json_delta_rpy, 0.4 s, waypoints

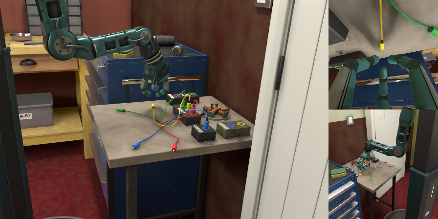R 412 207 875, -3 51 -86, -83 46 31, 23, tips 0 -20 153, 17 10 153, -17 10 152. Base. Camera 338 -949 1246, 9 93 -36, 100 -9 3

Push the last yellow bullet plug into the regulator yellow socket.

{"arm": {"position": {"x": 0.6, "y": 5.6, "z": -27.3}, "rotation": {"roll": 4.9, "pitch": -3.6, "yaw": -2.4}, "thumb": {"thumb_x": 0.0, "thumb_y": -0.1, "thumb_z": 0.2}, "index": {"index_x": -0.2, "index_y": -0.6, "index_z": 0.0}, "middle": {"middle_x": 0.4, "middle_y": 0.4, "middle_z": 0.0}}}
